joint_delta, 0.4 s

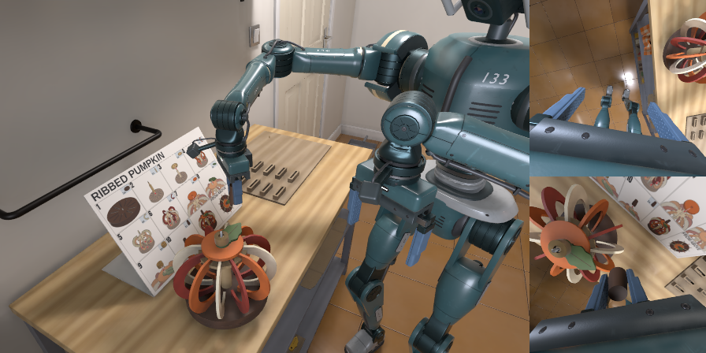R joints 95 41 -104 78 -83 81 -131, 544 -257 225, -1 1 -100, -22 -97 0, 31. L joints 91 29 -78 93 -89 102 -116, 477 109 327, 0 0 -100, 0 -100 0, 110. Torso joints 468. Base. Camera 877 345 719, -48 -69 -54, -81 58 -1

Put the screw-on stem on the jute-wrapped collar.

R478286535203523542253470 B500500500
